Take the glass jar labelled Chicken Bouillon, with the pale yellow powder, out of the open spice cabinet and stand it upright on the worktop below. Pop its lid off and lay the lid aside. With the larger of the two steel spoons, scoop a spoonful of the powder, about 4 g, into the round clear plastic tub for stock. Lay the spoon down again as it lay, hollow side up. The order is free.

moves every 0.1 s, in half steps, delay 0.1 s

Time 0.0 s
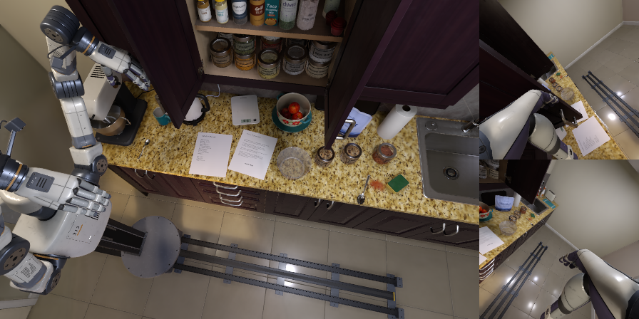C565 R392651300500600500598500482096t515488623i521606624m504606625r487607622l472604602e333668269 L400660394500600500402500518096t515512623i521394624m504394625r487393622l472396602e331677414

hold
R496500500 L492506494500500498500
R490502501500500498500 L479514483498502496500
R478502505498500494500 L458524468497502490500
R466502506496500492500e475486453 L436536453493502486500
R451504509497500490500e475488449 L423544442493504482500
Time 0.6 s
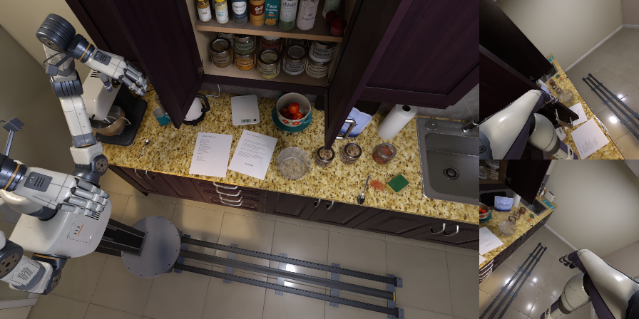C565 R390651300502600499598498482096t515488623i521606624m504606625r487607622l472604602e330666265 L395663390505600499402505519096t515512623i521394624m504394625r487393622l472396602e327680418

R441504511497500488500e469488446 L419548440491504481500
R439506513497500486500e457486452 L419552436491504481500
R439508513497500486500e456488460 L421552436491504483500
R437508513495500486500e468494466 L419552436493504484500
R439506511495500486500e482498471 L419550436493504484500
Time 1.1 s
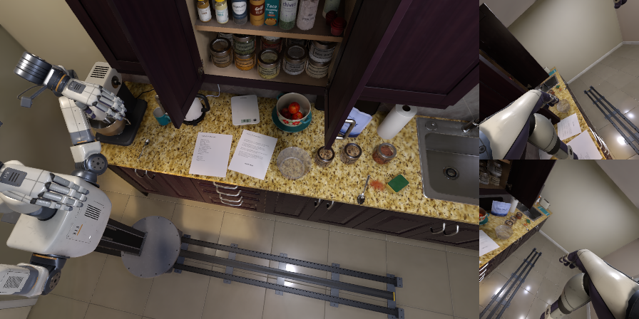C565 R376653303514599496597486482096t515488623i521606624m504606625r487607622l472604602e321663253 L375676374521597491405522521096t515512623i521394624m504394625r487393622l472396602e313694430

R445506511497500488500e489500475 L421552436491506481500
R453506510497500490500e493500484 L425550438491506481500
R466506508496500492500e497500490 L437542449493504486500
R476504505e498502494 L452530463497502490500
R488502501 L473518479
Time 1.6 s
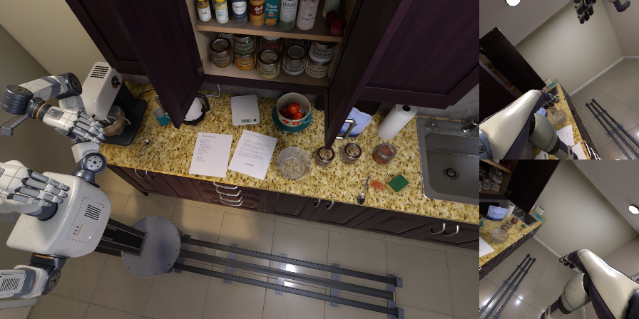C565 R364654305524597492595475482096t515488623i521606624m504606625r487607622l472604602e318662247 L357688359535592484410538523096t515512623i521394624m504394625r487393622l472396602e305704435

R496502500500498500500 L491508489498502500500
hold
R502500500500500500500
L500500502500500500500
R500500502
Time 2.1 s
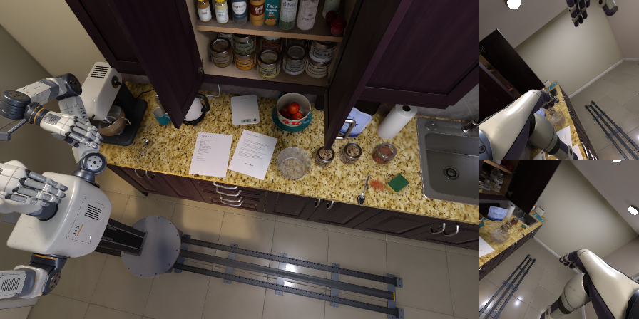C565 R363654305524597492595475483096t515488623i521606624m504606625r487607622l472604602e318662247 L355689357535592483411539523096t515512623i521394624m504394625r487393622l472396602e303706435

hold
hold
hold
B502500502
B504500505
L502500500 B506500508
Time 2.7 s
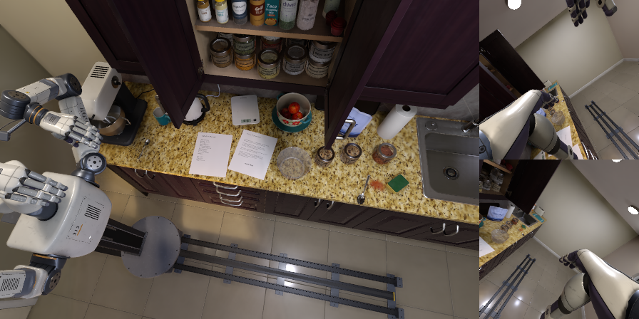C565 R363654306524597492595475483096t515488623i521606624m504606625r487607622l472604602e318662247 L355689357536592483411539523096t515512623i521394624m504394625r487393622l472396602e303706436

B508500511
B510500513
B513499516
B515499518
B517499520
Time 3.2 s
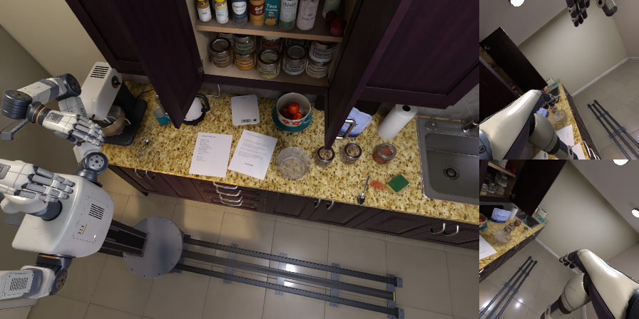C565 R368654308525597493596475487096t515488623i521606624m504606625r487607622l472604602e326662247 L358689359536592485410539519096t515512623i521394624m504394625r487393622l472396602e303706435

B519499523
B522499525
B524497528
B527496530
B529496532
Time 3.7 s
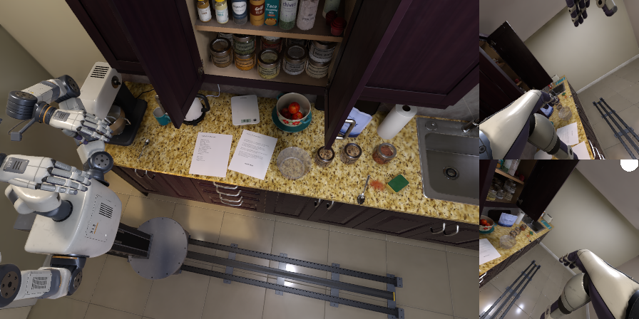C565 R379654312525597495597475496096t515488623i521606624m504606625r487607622l472604602e342662247 L364689361538592488409539511096t515512623i521394624m504394625r487393622l472396602e302706432

B532495534
B535493536
B538491538
B540490541
B542488542
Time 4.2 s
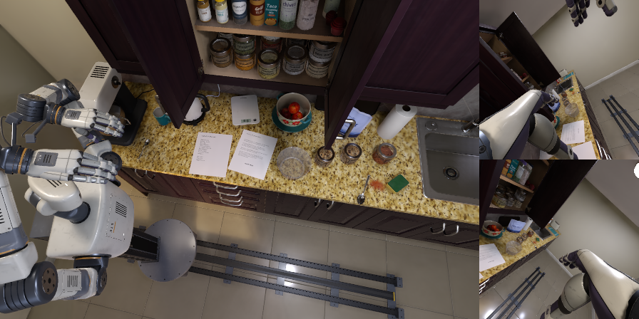C565 R395654317526597499596474508096t515488623i521606624m504606625r487607622l472604602e368662248 L374689364539592493408539499096t515512623i521394624m504394625r487393622l472396602e304706426

B545486544
B548484545
B549481546
B552477548
B553474550
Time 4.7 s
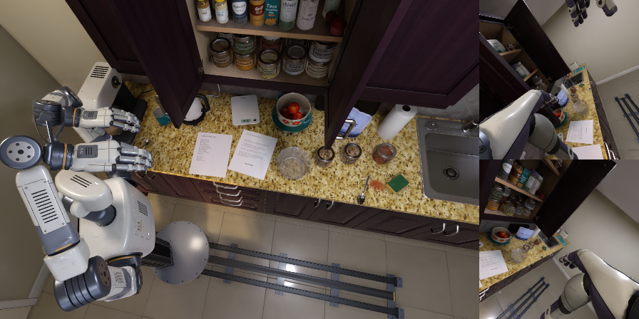C565 R418654322526597503594475524096t515488623i521606624m504606625r487607622l472604602e402662250 L389689365540592499409539484096t515512623i521394624m504394625r487393622l472396602e310706415

B555472552
B556469552
B557464553
B556462553
B557459555
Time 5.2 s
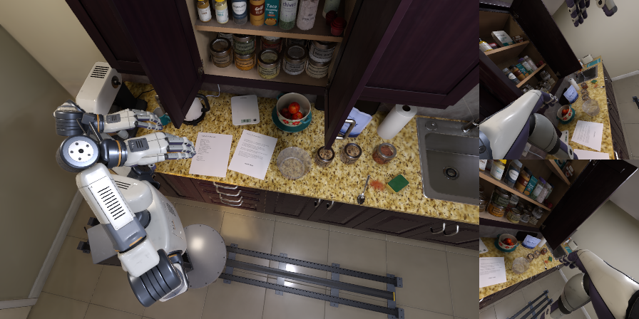C565 R446654327524597508587475542096t515488623i521606624m504606625r487607622l472604602e444662253 L410689364539592507414539466096t515512623i521394624m504394625r487393622l472396602e322706397

B556454556
B555451556
B555448557
B553446557
B550443556
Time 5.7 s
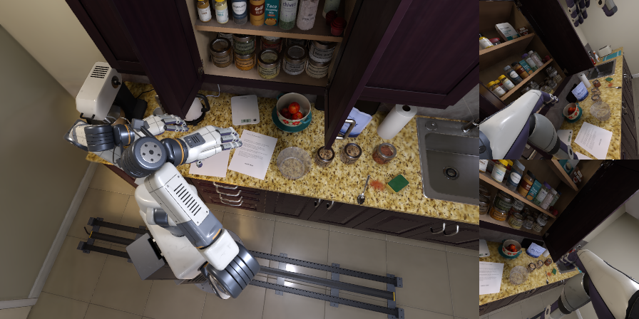C565 R477654330522597513577475559096t515488623i521606624m504606625r487607622l472604602e490662258 L433689359537592515423539449096t515512623i521394624m504394625r487393622l472396602e340706373

B548440557
B547438558
B543437557
B540434557
B536434556
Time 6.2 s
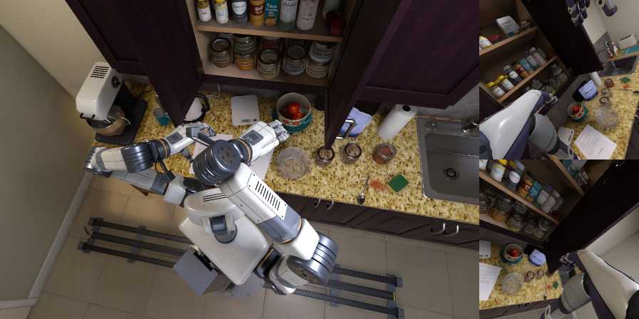C565 R507654332519597517562475574096t515488623i521606624m504606625r487607622l472604602e535662264 L458689350533592523436539434096t515512623i521394624m504394625r487393622l472396602e365706344

B534433556
B530434556
B526434555
B523435554
B520435552
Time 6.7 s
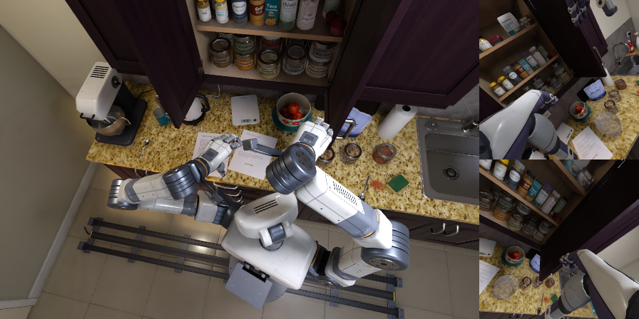C565 R534654331515597521545475585096t515488623i521606624m504606625r487607622l472604602e576662270 L483689339527592529451539422096t515512623i521394624m504394625r487393622l472396602e392706313

B517436552
B514439551
B511441550
B508443548
B505446546
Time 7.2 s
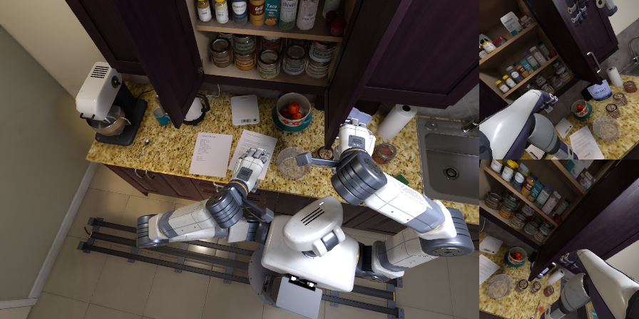C565 R557654328510597523528475593096t515488623i521606624m504606625r487607622l472604602e609662276 L505689326521592534467539414096t515512623i521394624m504394625r487393622l472396602e420706283

B503449545
B502452543
B500454542
B498457540
B498461537
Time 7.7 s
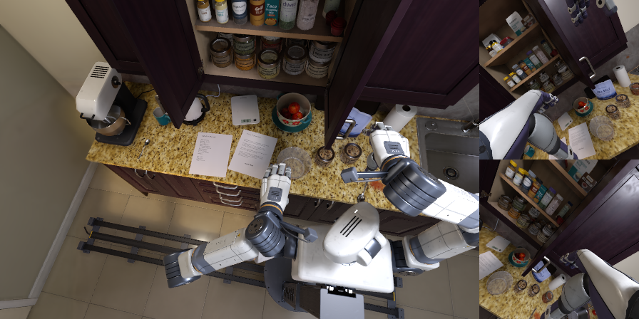C565 R572654324506597525512475596096t515488623i521606624m504606625r487607622l472604602e633662282 L521689313515592537482539410096t515512623i521394624m504394625r487393622l472396602e446706257

B497463536
B495467534
B495470532
B496472529
B495475527
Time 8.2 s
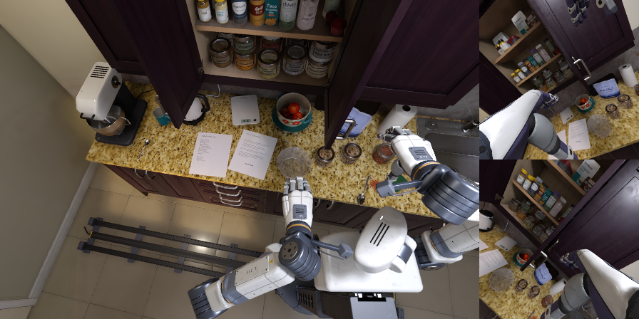C565 R583654320503597525499475597096t515488623i521606624m504606625r487607622l472604602e648662286 L534689302510592538494539408096t515512623i521394624m504394625r487393622l472396602e466706237

B495478525
B496481523
B495483520
B495485517
B497488515
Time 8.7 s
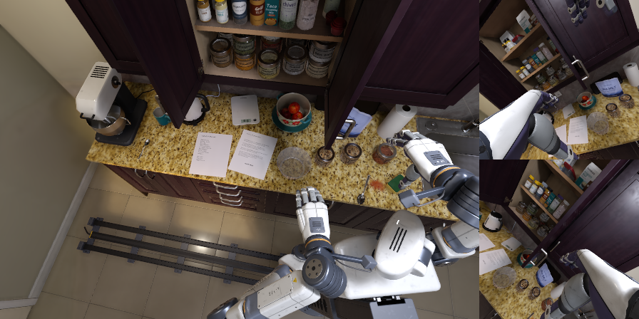C565 R588654317501597525490475596096t515488623i521606624m504606625r487607622l472604602e657662289 L541689295506592539502539408096t515512623i521394624m504394625r487393622l472396602e479706224

B497490512
B497492510
B498494507
B499497505
hold
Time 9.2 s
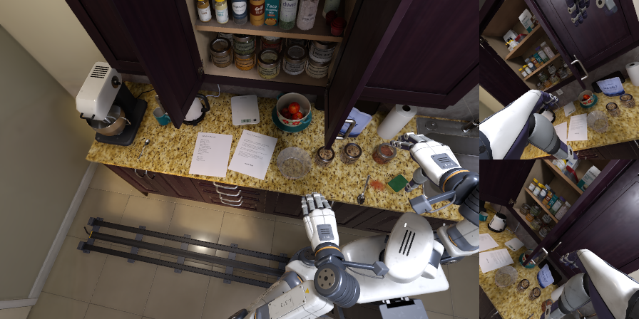C565 R591654315500597526486475596096t515488623i521606624m504606625r487607622l472604602e660662291 L545689291505592539506539408096t515512623i521394624m504394625r487393622l472396602e486706217

hold
hold
hold
hold
hold
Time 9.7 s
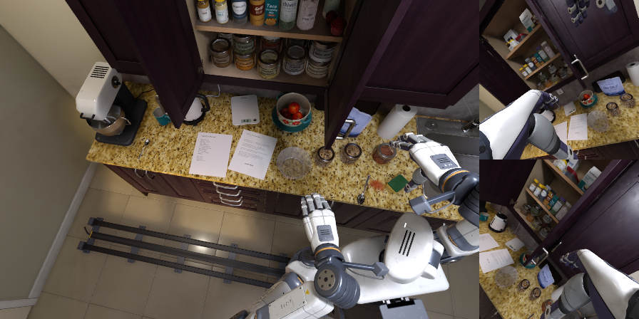C565 R590654315500597526486475596096t515488623i521606624m504606625r487607622l472604602e660662291 L544689291505592539507539408096t515512623i521394624m504394625r487393622l472396602e486706217

hold
hold
hold
R500498500 L500498500
R500486500e500486500 L500486500e500486500
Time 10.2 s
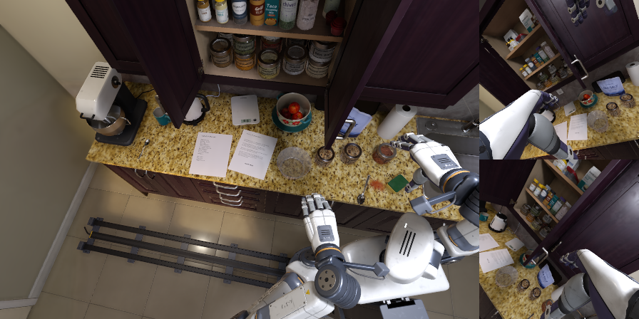C565 R590654315500597526486475596096t515488623i521606624m504606625r487607622l472604602e660662291 L544689291505592539507539408096t515512623i521394624m504394625r487393622l472396602e486706217

R500470500e500468500 L500470500e500468500
R500454500e498454500 L500454500e500454500
R500446500e494452498 L500446500e504448500
R500444500e492454496 L500444500e504448500
R500450500e496456498 L500450500e502452500
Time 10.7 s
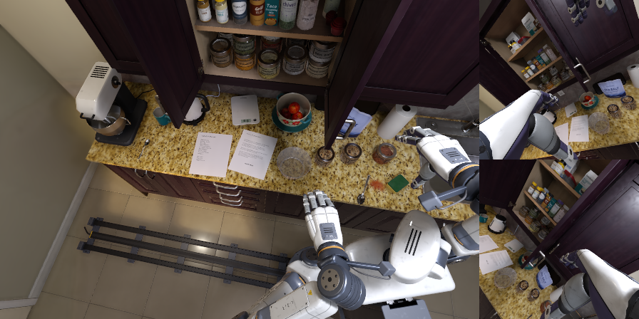C565 R590646315500597526486475596096t515488623i521606624m504606625r487607622l472604602e660655291 L544681291505592539507539408096t515512623i521394624m504394625r487393622l472396602e487698217

R500458500e502456500 L500458500e500458500
R500470500e510456505 L500470500e494464500
Re510474505
hold
R500500500
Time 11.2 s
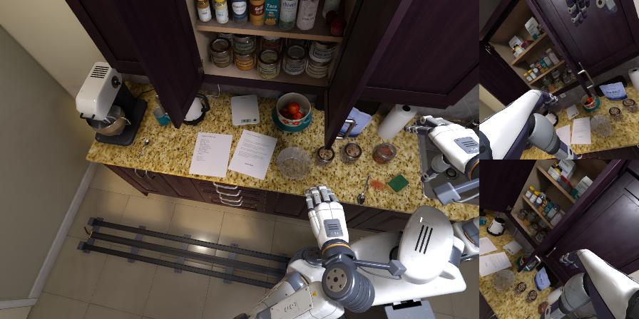C565 R590636315500597526486475596096t515488623i521606624m504606625r487607622l472604602e660645291 L544672291505592539507539408096t515512623i521394624m504394625r487393622l472396602e486688217

hold
hold
R502502500 L500500502
R508512498498494502500 L493504510502500496500
R516526499494486504500 L485512521506498492500
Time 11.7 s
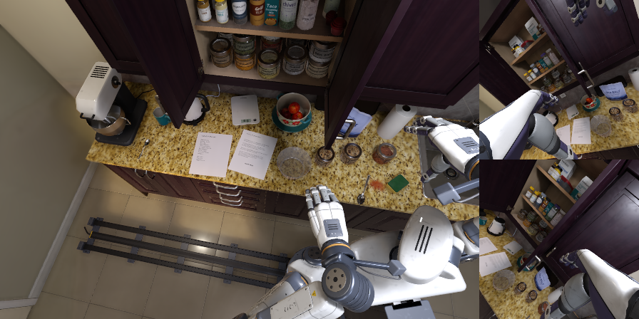C565 R590637315500597526486475596096t515488623i521606624m504606625r487607622l472604602e660645291 L544672291505592539507539408096t515512623i521394624m504394625r487393622l472396602e486688217

R528548500492478508500 L472522541513498487500
R538566498487470509500 L463532558515498481500
R544578498485466509500 L458536570517496477500
R546584500483464509500 L456538574519494477500
R548590501483464511500e603562566 L456540576519494477500
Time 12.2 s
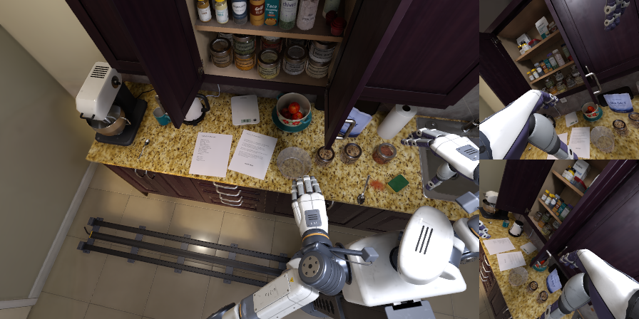C565 R597650314489598517468481593096t515488623i521606624m504606625r487607622l472604602e679650303 L537677302516586549514547413096t515512623i521394624m504394625r487393622l472396602e476699224

R550596503483464511500e605576562 L456540578519494475500
R552600505485464509500e599586557 L458538578517492475500
R553602511486466507500e593596553 L460536580517490477500
R553604515486470507500e590602543 L462536582515490477500
R553606519486472507500e585606527 L463534584513490477500
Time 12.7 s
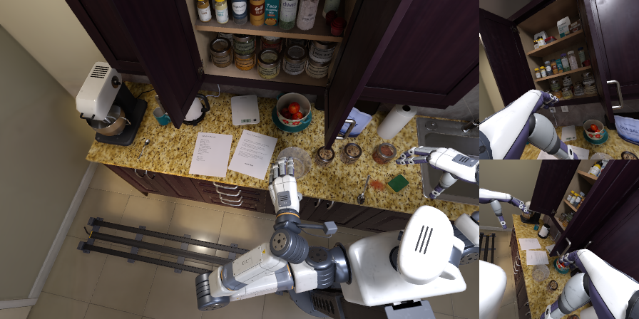C565 R609674314478598499442488580096t515488623i521606624m504606625r487607622l472604602e704670318 L527686322530572563530555422096t515512623i521394624m504394625r487393622l472396602e463722247

R551604521488476505500 L463532584513488477500
R551604521490478503500 L465532584513486477500
R547602525492482504500 L468530582511486477500
R547604529492486502500 L467528584509486476500
R546602535492490500500e556588457 L471526587507484478500
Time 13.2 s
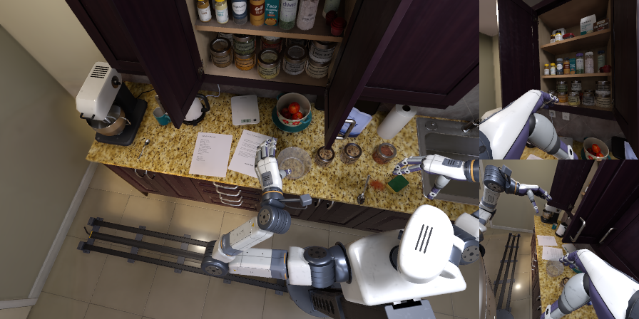C565 R622701319475596485427492568096t515488623i521606624m504606625r487607622l472604602e724698321 L519694344537557573548555432096t515512623i521394624m504394625r487393622l472396602e464745269

R544600538494494498500 L473524591507484478500
R542598542496498498500 L477522591507484478500
R542598546498502496500 L479520591505482476500
R541598550500506494500 L483518591503482476500
R539596554500508494500 L485516593501482478500
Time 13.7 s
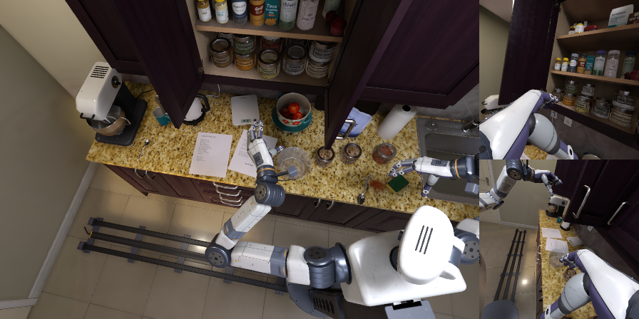C565 R633726328477595479424496565096t515488623i521606624m504606625r487607622l472604602e737718309 L513699367537545581567547443096t515512623i521394624m504394625r487393622l472396602e467751278

R537594558502512492500 L487516593501482478500
R535592560505516490500 L491512594499480478500
R535590562505520488500 L493510594497480478500
R532588566507522488500 L495508596495480478500
R530586572509526486500 L499506596495480478500
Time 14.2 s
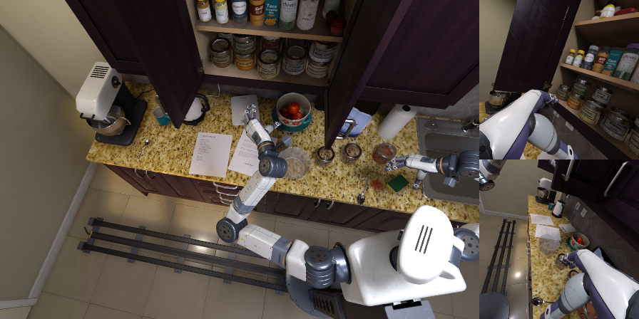C565 R643750343482597482431500573096t515488623i521606624m504606625r487607622l472604602e741726299 L510703391532539587583532455096t515512623i521394624m504394625r487393622l472396602e477756300

R528584576509530486500 L501504596493478480500e558484583
R526580578509532484500 L503500596491478479500e558472579
R524578577511534485500 L505498596491478477500
R522572575513536483500e483508547 L507496591491478477500
R518564571513534485500e483506549 L508496583491480481500
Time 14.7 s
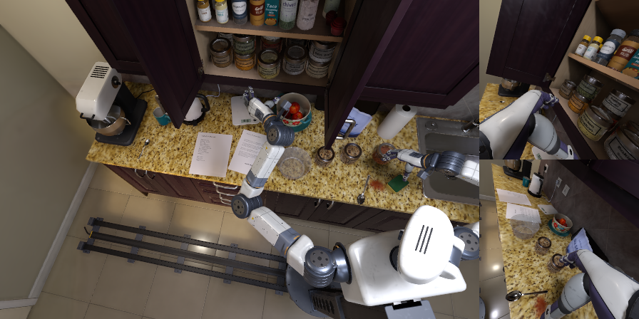C565 R650772362491599492452503587096t515488623i521606624m504606625r487607622l472604602e739729304 L510703416523539589594513470096t515512623i521394624m504394625r487393622l472396602e492752321

R513548557511528487500 L507496562493486486500
R508532540507520490500 L504498542495490490500
R503514520 L501498520
R500502508502504498500
R498498500
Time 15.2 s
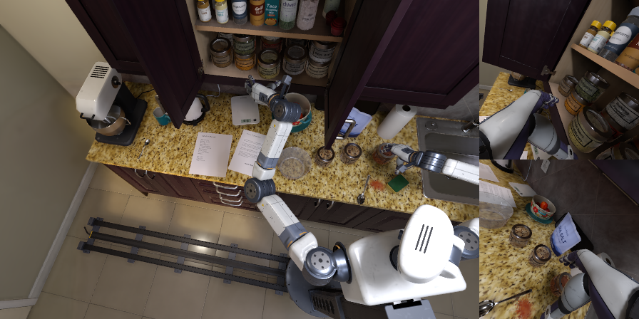C565 R654783374500600499471501596096t515488623i521606624m504606625r487607622l472604602e736730313 L511703430518542589598500480096t515512623i521394624m504394625r487393622l472396602e504745332

L500498498500500500500
hold
L501504510
L507514524
R500500500 L510520535
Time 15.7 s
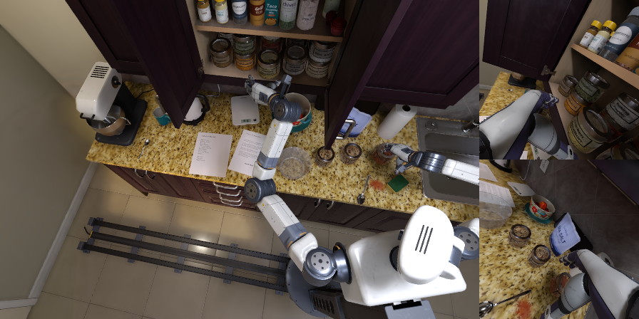C565 R654783374500600500471500596096t515488623i521606624m504606625r487607622l472604602e736730313 L511703431518542589598500480096t515512623i521394624m504394625r487393622l472396602e504745332

L512524539
L510518531
L505510516
hold
hold
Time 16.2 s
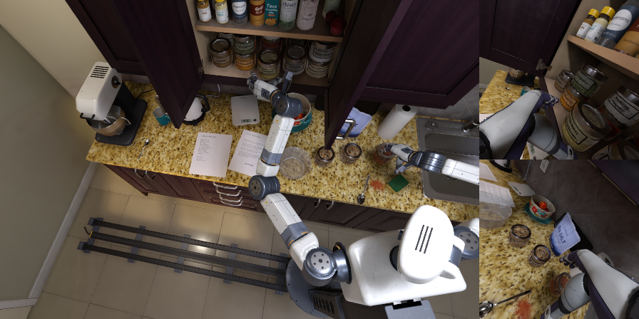C565 R654783375500600500471500596096t515488623i521606624m504606625r487607622l472604602e736730313 L514707438518542589598500480096t515512623i521394624m504394625r487393622l472396602e508745334

hold
L503502514
L506504530
L511504547
L511506553
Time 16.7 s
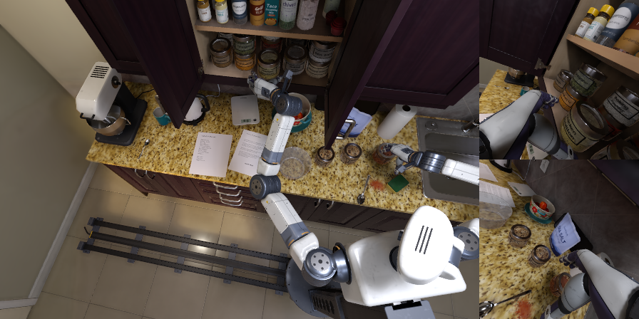C565 R654783374500600500471500596096t515488623i521606624m504606625r487607622l472604602e736730313 L514708441518542589598500480096t515512623i521394624m504394625r487393622l472396602e510744335

L511506549e527474517
L510504541e521474513
L506502536
L506504536
L506504534
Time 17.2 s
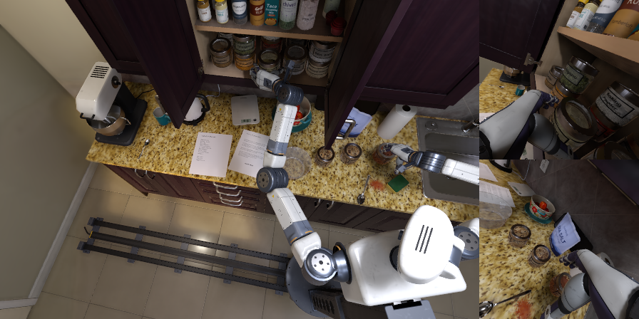C565 R654783374500600500471500596096t515488623i521606624m504606625r487607622l472604602e736730313 L517709452518542589598500480096t515512623i521394624m504394625r487393622l472396602e516738339

L508502530
L505500518
hold
hold
hold
